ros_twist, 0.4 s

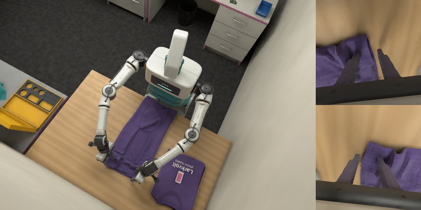R 691 -90 826, 22 32 -92, -97 0 -24, 48. L 687 90 826, 22 -31 -92, 97 0 24, 48. Base. Camera 865 214 2456, -39 -13 -91, -47 88 8

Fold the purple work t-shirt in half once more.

right_twist: {linear: {x: -0.032, y: 0.000, z: -0.006}, angular: {x: -0.01, y: 0.14, z: 0.00}}
right_gripper: {position: 0.048}
left_twist: {linear: {x: -0.031, y: -0.001, z: -0.002}, angular: {x: -0.01, y: 0.13, z: 0.01}}
left_gripper: {position: 0.048}
cmd_vel: {linear: {x: 0.000, y: 0.000}, angular: {z: 0.000}}
